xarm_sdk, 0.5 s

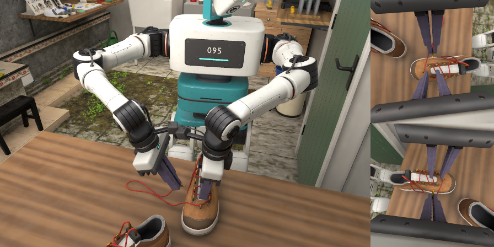R 527 -72 102, -13 40 -91, 98 -10 -18, 5. L 540 11 104, -17 -12 -98, -99 0 17, 24. Base. Camera 1118 31 695, -83 -11 -54, -14 99 1
right.set_servo_cartesian([527.2, -71.7, 102.0, -168.7, -22.0, 79.9])
right.set_gripper_position(32)
left.set_servo_cartesian([540.1, 10.5, 103.7, 170.0, -7.0, -88.7])
left.set_gripper_position(162)
base.move(0.0, 0.0, 0.0)

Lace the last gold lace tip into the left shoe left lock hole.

right.set_servo_cartesian([534.2, -59.9, 81.4, -169.2, -22.9, 85.7])
right.set_gripper_position(43)
left.set_servo_cartesian([540.1, 10.6, 103.7, 170.0, -7.0, -88.7])
base.move(-0.1, 0.0, 0.0)
